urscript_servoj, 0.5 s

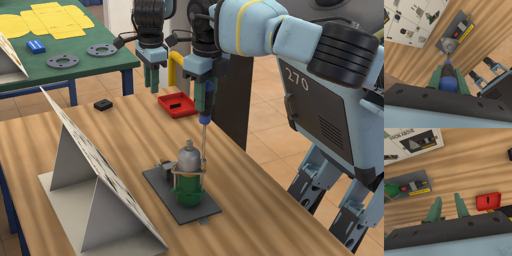R joints 135 56 -110 116 102 -84 57, 434 -269 211, 0 0 -100, 0 -100 0, 31. L joints 139 19 -98 99 116 -86 14, 431 33 304, 1 -1 -100, -90 -44 0, 29. Torso joints 451. Base. Camera 925 925 849, -39 -76 -51, -89 45 2
servoj([2.3533, 0.9777, -1.9189, 2.0286, 1.7752, -1.4682, 1.0009]) # right
rq_move(183) # right
servoj([2.4245, 0.3235, -1.7189, 1.7289, 2.0197, -1.5066, 0.2392]) # left
rq_move(188) # left
set_torso([0.451])
set_base([0.000, 0.000, 0.0000])

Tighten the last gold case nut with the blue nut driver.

servoj([2.3553, 0.9782, -1.9181, 2.0301, 1.7758, -1.4695, 1.0018]) # right
servoj([2.4384, 0.3233, -1.7215, 1.7279, 2.0293, -1.5076, 0.3368]) # left
rq_move(255) # left
